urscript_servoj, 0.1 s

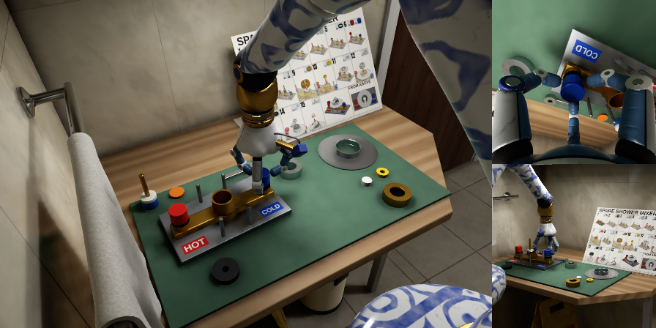R joints -6 39 -2 96 1 45 -80, 555 34 71, 1 -1 -100, 12 99 0, 43, tips 0 -29 132, 26 15 132, -25 14 132. Torso joints 525. Camera 76 300 566, 69 -34 -64, -48 -87 -6
servoj([-0.0961, 0.6783, -0.0342, 1.6762, 0.0218, 0.7803, -1.4007])
rq_move(178)
set_thumb([0.000, -0.029, 0.132])
set_index([0.026, 0.015, 0.132])
set_middle([-0.025, 0.014, 0.132])
set_torso([0.525])

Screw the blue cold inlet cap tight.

servoj([-0.0177, 0.6776, 0.0683, 1.6806, -0.0620, 0.7764, -1.8269])
set_index([0.025, 0.014, 0.133])
